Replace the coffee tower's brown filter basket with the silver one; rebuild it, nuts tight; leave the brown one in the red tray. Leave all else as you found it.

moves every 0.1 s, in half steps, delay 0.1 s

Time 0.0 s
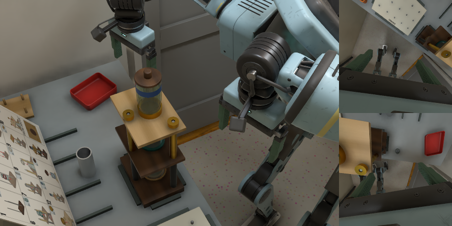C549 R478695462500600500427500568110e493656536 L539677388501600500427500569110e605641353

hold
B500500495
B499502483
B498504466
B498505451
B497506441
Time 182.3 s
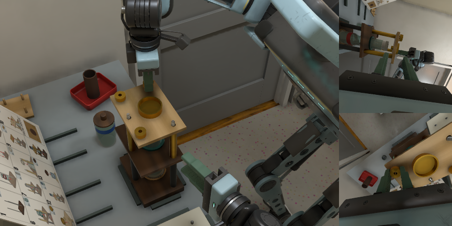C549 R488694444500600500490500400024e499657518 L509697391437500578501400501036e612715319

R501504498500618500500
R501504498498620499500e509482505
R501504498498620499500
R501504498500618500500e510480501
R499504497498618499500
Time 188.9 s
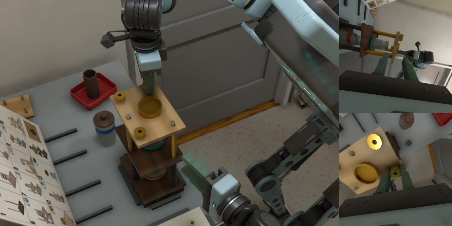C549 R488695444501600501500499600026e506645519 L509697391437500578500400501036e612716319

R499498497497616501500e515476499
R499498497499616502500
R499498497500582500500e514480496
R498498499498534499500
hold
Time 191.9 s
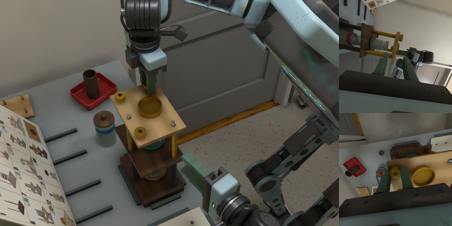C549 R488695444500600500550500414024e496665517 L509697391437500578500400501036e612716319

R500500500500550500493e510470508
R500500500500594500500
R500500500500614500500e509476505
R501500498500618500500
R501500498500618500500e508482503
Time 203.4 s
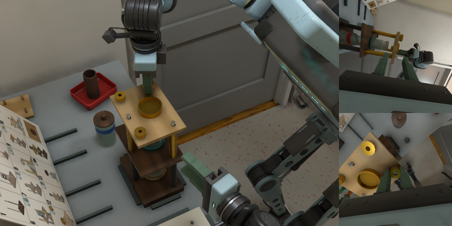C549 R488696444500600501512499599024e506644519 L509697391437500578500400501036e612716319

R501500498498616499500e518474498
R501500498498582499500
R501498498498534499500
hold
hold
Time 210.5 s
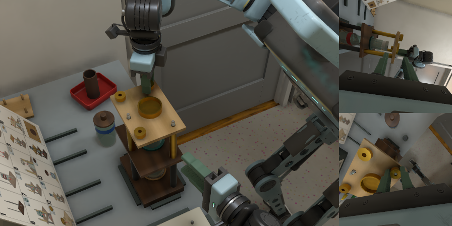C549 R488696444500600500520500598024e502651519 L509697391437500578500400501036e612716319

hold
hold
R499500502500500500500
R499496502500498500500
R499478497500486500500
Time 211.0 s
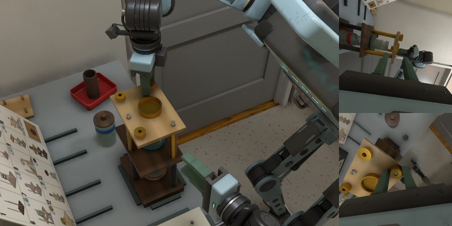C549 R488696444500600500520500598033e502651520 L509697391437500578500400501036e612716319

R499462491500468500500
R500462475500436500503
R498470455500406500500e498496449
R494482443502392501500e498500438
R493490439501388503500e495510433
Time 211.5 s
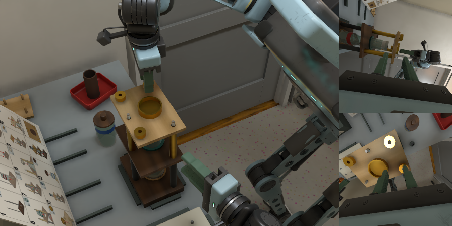C549 R487687435500600500454500589036e502650509 L509697391437500578500400501036e612716319

R496498437499388502500e497514435
R496502437500388500500e501514435
R495504439500390500500e504514434
R495506439499392502500e507514437
R495506441499394502500e510514438
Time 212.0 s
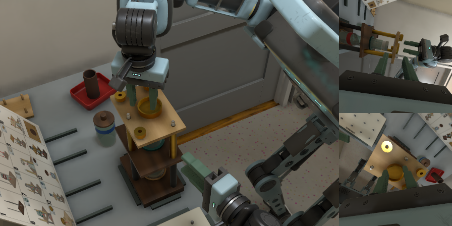C549 R486688418500600500400500504036e502654490 L509697391437500578500400501036e612716319

R496506444500398500500e515510437
R496504454500414500500
R497504465499436502500
R498504482499464502500
hold
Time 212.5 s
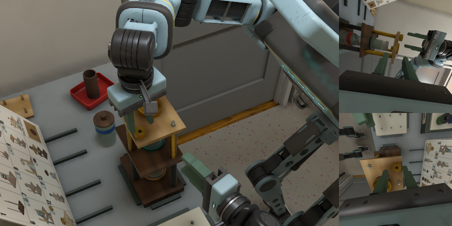C549 R485689407500600500420500440036e505657479 L509697391437500578500400501036e612715319

hold
R498514499
R496526499
R496530499
R497526501
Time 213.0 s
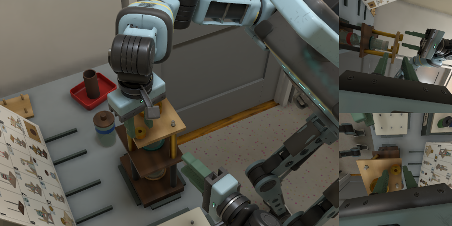C549 R484693406500600500421500439036e505658478 L509697391437500578500400501036e612715319

R499516502
R500504500
hold
R500500500500500500483
R500500500
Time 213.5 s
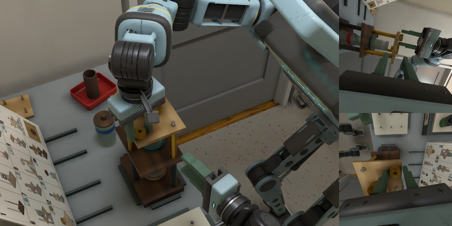C549 R484696407500600500421500439028e503660479 L509697391437500578500400501036e612715319

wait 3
R500500500500500500493
hold
hold
R500482500500476500500
R502466501500452500500
R511456504500436500500e511478498
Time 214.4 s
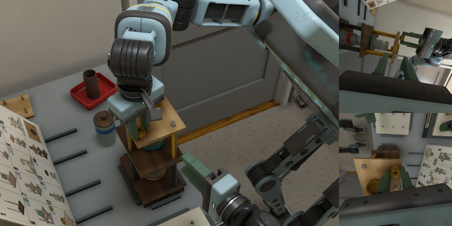C549 R484692407500600500433500426024e504659478 L509697391437500578500400501036e612715319

R522456510500424500500e508476507
R540468518499412502500e501472528
R555486525499406502500e493480540
R562496528502408501500e490496537
R559498524503412499500e490502528
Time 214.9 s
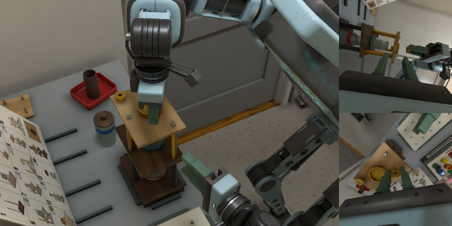C549 R496685412499600500509500400024e504654485 L509697391437500578500400501036e612716319

R546498520501430498500e496490524
R531498515501452498500e502486520
R516500508500476500500
R506500502500492500500
hold
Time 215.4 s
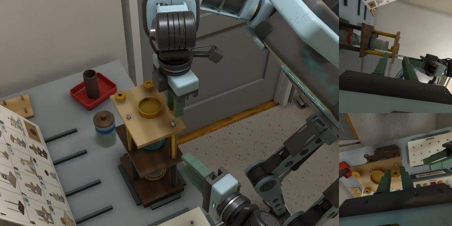C549 R504685415500600500547500412024e504652489 L509697391437500578500400501036e612716319

hold
hold
R499504497
R497508497
R495510496
R497510497
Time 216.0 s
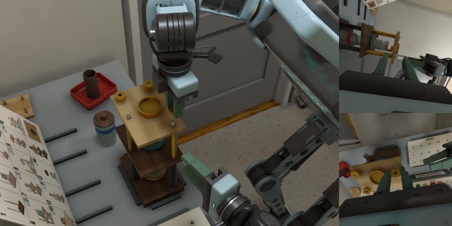C549 R503686415500600500547500412024e503653489 L509697391437500578500400501036e612716319

R497510497
R499510497
R499510497
R498510499
R500510500
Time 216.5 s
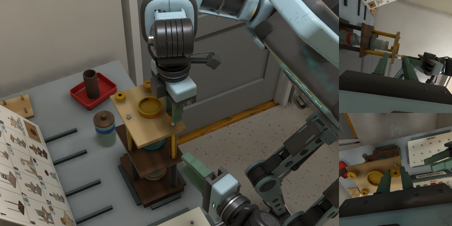C549 R503689414500600500547500412024e503655489 L509697391437500578500400501036e612716319

R500510500
R500510500
R500510500500496500500
R500510500500468500500
R499508502500436500500e496508501
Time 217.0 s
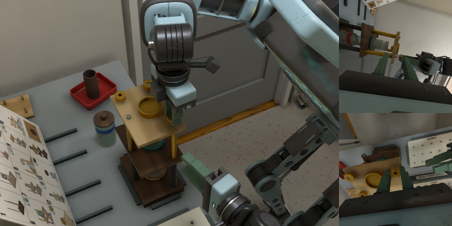C549 R503691414500600500548500412024e502656489 L509697391437500578500400501036e612716319

R499508502500424500500e495510503
R498508499500428500500e494514498
R498510499500456500500
R500510500500486500500
R500506500500498500500
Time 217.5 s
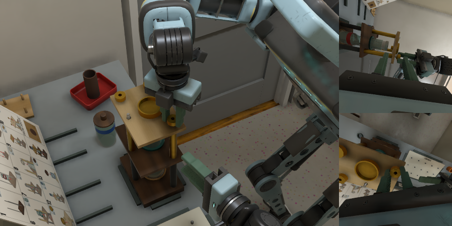C549 R503694414500600500588500453024e500659489 L509697391437500578500400501036e612715319

hold
hold
R498504499500550500490
R498504499500600500500e505486504
R498504499500616500500
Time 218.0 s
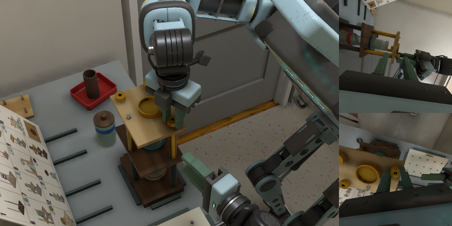C549 R503694414500600500574500433024e500660489 L509697391437500578501400501036e612715319

R498504499500618500500e507480504
R498504499500620500500
R498504499500620500500e508480503
R499504497500618500500
R499504497500618500500e509480503
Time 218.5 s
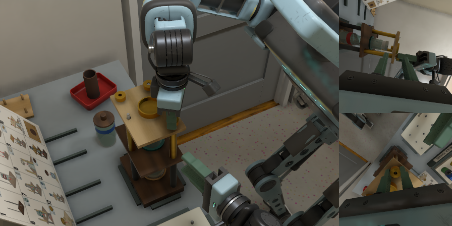C549 R503694414500600500473500404024e502654490 L509697391437500578501400501036e612716319

R499504497498620499500
R499504497498620499500e511476506
R499504497498618499500
R499504497498618499500e513476505
R499504497498618499500
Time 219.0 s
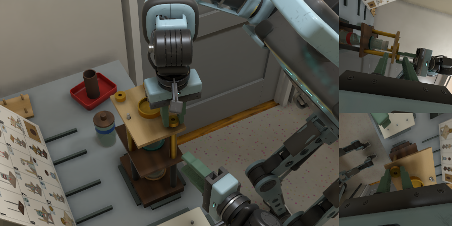C549 R503694414500600500400500492024e506647491 L509697391437500578500400501036e612716319

R499504497498620499500e515474501
R499504497498620499500
R499504497498618499500e519472500
R499504497498618499500
R499504497498618499500
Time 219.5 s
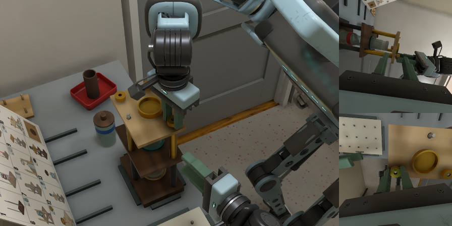C549 R503695414500600500449500586024e511640492 L509697391437500578500400501036e612716319

R499504497498620499500e522472497
R499502497498620499500
R499502497498618499500e527470494
R499502496498610499500
R499502497498570499500
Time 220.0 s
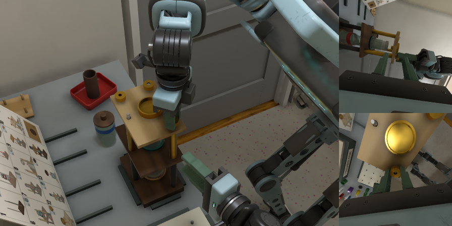C549 R503695414500600500553499585024e517632490 L509697391437500578501400501036e612716319

hold
hold
hold
R500500500500500500500
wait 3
R501502498500450500510e459542507
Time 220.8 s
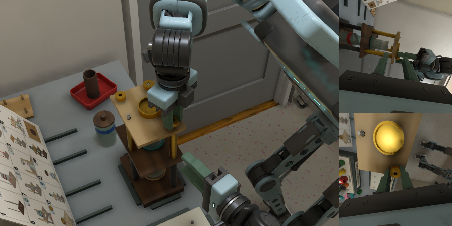C549 R503695414500600500562500579024e518632490 L509697391437500578500400501036e612716319

R499504497500400500508e439568511
R496504499500384500500
R500500500499382502500
R502500501500382500500e483526501
R500502500500382500500
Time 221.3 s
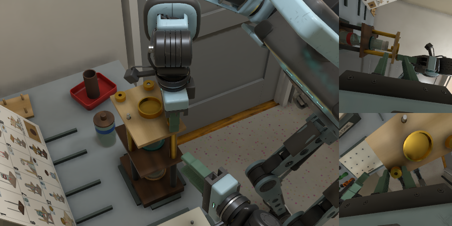C549 R503695414500600500463500593032e507645492 L509697391437500578500400501036e612715319

R500500500500384500500e486524497
R500500500502384501500
R500500500502382501500e489522494
R500502500500382500500
R500500500500382500500e491520497
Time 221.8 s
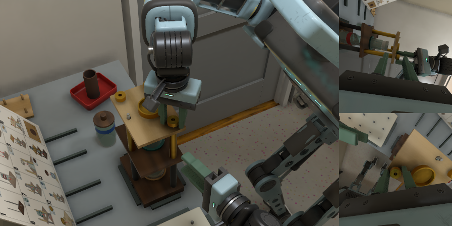C549 R503695414500600500400500507032e503652491 L509697391437500578501400501036e612715319

R499500502500382500500
R500500500500384500500e492518497
R500502500500382500500
R500500500499382502500
R500500500499382502500e495514496
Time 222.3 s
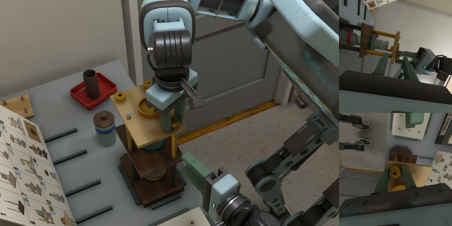C549 R503695414501600500441500419032e502656490 L509697391437500578500400501036e612715319

R500500500502382501500
R500500500502382501500
R500502500500384500500e495516496
R500502500500392500487
R500500500500432500500
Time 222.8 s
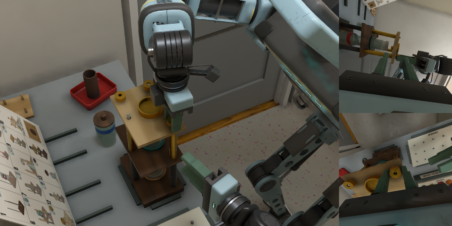C549 R503695414500600500555500416027e500662488 L509697391437500578500400501036e612716319

R500500500500476500500
hold
R500500500500508500500e503488503
R500498500500550500490e509466510
R500498500500596500500
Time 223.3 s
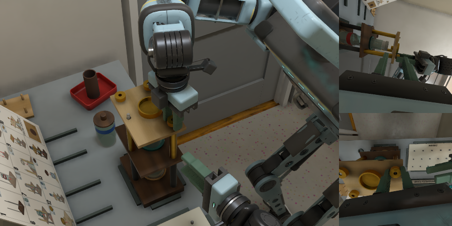C549 R503695414500600500558500418026e500662488 L509697391437500578500400501036e612716319

R500498500500614500500e510472508
R500498500500616500500
R501498498500618500500
R501498498498618499500e509478505
R501498498498612499500
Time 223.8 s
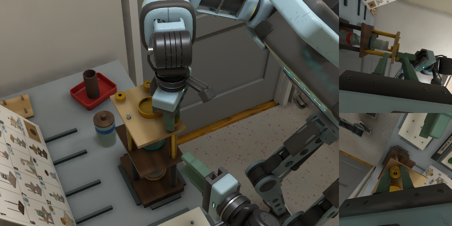C549 R503695414500600500445500416026e503653491 L509697392437500578500400501036e612716319

R501498498500606500500
R501498498500606500500
R499498496498612499500
R499498496500616500500e512478502
R499498497500618500500
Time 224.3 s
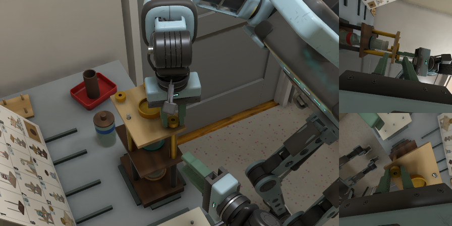C549 R503695414500600500400500506026e505649491 L509697391437500578500400501036e612716319

R499498497499618502500e515474501
R499498497499618502500
R498498499498618499500e516472501
R498498499498618499500
R498498499500618500500e521472501
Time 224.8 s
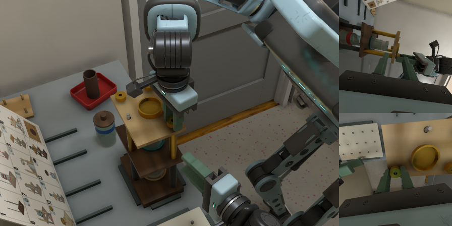C549 R503695414500600500453500588026e508643492 L509697391437500578501400501036e612715319

R498496499500618500500
R497496501500618500500e523470500
R497496501500616500500
R499496502500582500500
R499496502499534502500
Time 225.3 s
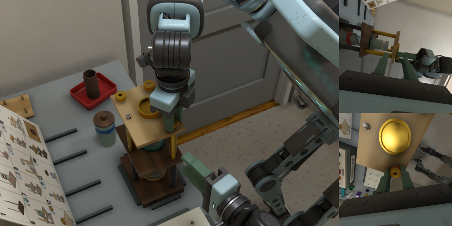C549 R503696414501600500559500581026e514636491 L509697391437500578500400501036e612715319

hold
hold
R499498502500450500510e475530506
R499498502499400502506
R497498501499384502500
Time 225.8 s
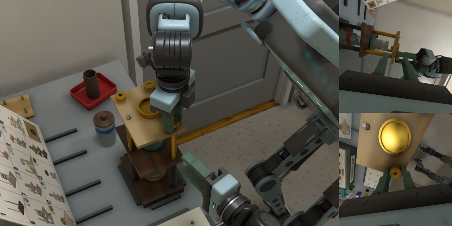C549 R503695414501600500539500592035e512638491 L509697391437500578500400501036e612716319

R500500500502382501500
R500502500502382501500e484526499
R500502500500382500500
R500500500500382500500e487522500
R499500502500384500500
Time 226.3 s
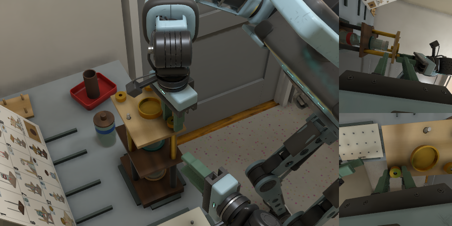C549 R503695414500600500434500575032e506647491 L509697391437500578500400501036e612715319

R500500500500384500500
R500502500501382503500e491520497
R500500500501382503500
R500500500500382500500e492518497
R500502500500382500500
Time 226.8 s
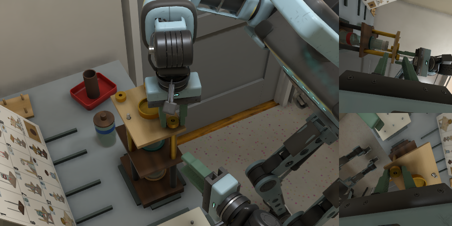C549 R503695414500600500404500473032e503653491 L509697391437500578500400501036e612715319

R500500500500384500500
R500500500502384501500e494518492
R500500500502382501500
R500500500500382500500e495516496
R500502500500382500500
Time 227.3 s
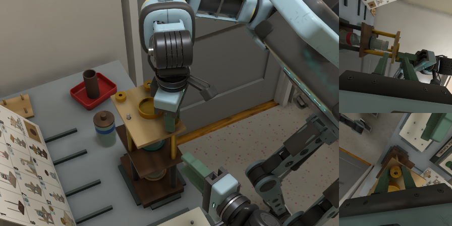C549 R503695414500600500493500400032e500660489 L509697391437500578500400501036e612716319

R500500500500382500500e497512497
R500500500500390500487
R500500500500434500500
R499500502500478500500
R499500502
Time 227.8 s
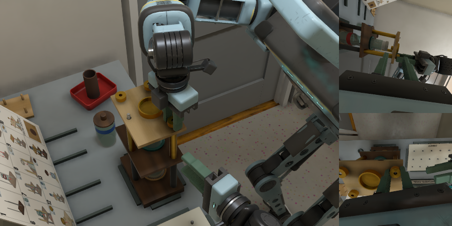C549 R503695414500600500563500423024e500663488 L509697391437500578500400501036e612716319

R499500502500508500492e503488505
R499500502500550500500e509466510
R499500502500596500500
R499500502500616500500e508476509
R499500502500618500500
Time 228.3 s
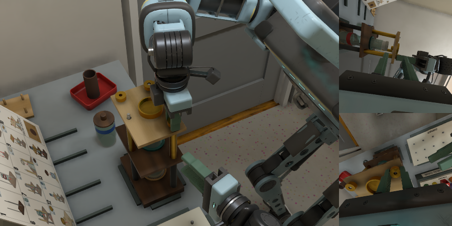C549 R503695414500600500520500402024e501658489 L509697391437500578500400501036e612716319

R500500500500618500500e508480503
R500500500500616500500
R500500500500610500500e509480505
R500500500500606500500
R498500499500608500500
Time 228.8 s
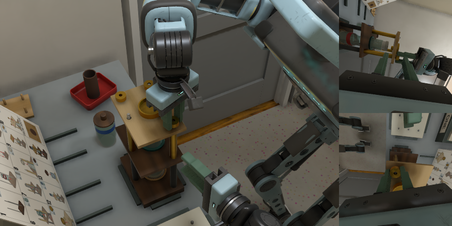C549 R503695414500600500417500445024e503652491 L509697391437500578500400501036e612716319

R498500499500614500500
R498500499500618500500
R498500499498618499500e511476504
R498500499500616500500
R498500499500618500500e515474501
